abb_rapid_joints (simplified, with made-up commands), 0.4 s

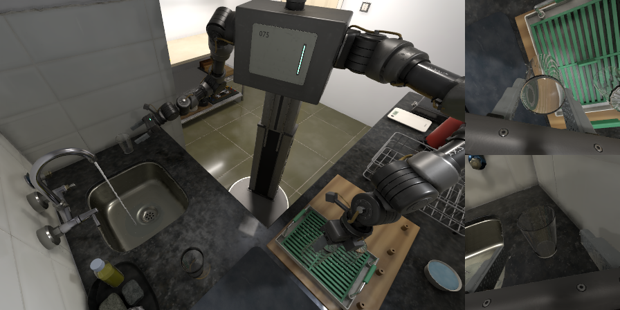R joints -29 18 21 105 10 -23 -151, 373 -597 939, 76 -51 -39, -56 -83 0, 105. L joints 96 48 -123 99 -50 1 -2, 533 346 1025, 12 -16 -98, -62 76 -20, 53. Torso joints 917. Base. Camera 876 198 1637, -63 -31 -72, -46 89 3
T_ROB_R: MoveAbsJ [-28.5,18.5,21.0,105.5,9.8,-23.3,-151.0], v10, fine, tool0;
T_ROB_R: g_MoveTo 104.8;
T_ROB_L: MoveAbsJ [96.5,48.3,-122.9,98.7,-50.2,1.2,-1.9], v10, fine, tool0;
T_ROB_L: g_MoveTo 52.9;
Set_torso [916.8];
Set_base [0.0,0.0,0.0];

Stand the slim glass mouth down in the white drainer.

T_ROB_R: MoveAbsJ [-28.5,18.4,21.0,105.4,9.8,-23.3,-151.0], v10, fine, tool0;
T_ROB_L: MoveAbsJ [94.3,45.7,-126.9,87.0,-56.1,4.7,-8.4], v300, fine, tool0;
T_ROB_L: g_MoveTo 43.1;
